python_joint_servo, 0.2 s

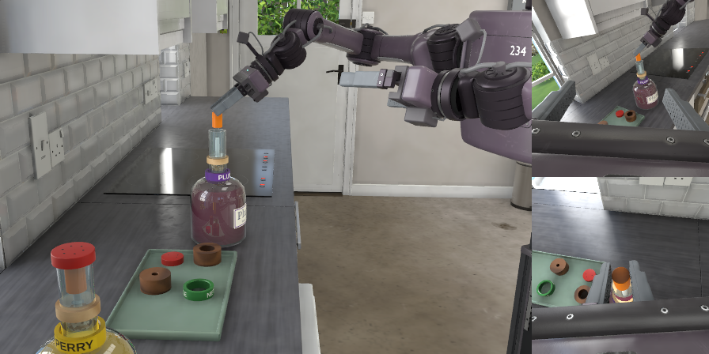R joints 67 84 -54 116 -59 -28 -60, 577 -391 1222, 78 -11 -62, -14 -99 0, 22. L joints 22 35 9 123 -70 14 -135, 473 93 1322, 34 -94 -7, -89 -30 -34, 110. Torso joints 852. Camera 942 849 1441, -35 -89 -28, -93 36 1
right.servo_j([1.168, 1.466, -0.950, 2.031, -1.029, -0.482, -1.055])
right.gripper.move(0.022)
left.servo_j([0.387, 0.611, 0.150, 2.145, -1.219, 0.239, -2.357])
left.gripper.move(0.110)
torso.move(0.852)

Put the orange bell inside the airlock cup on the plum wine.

right.servo_j([1.160, 1.471, -0.954, 2.030, -1.013, -0.482, -1.062])
right.gripper.move(0.018)
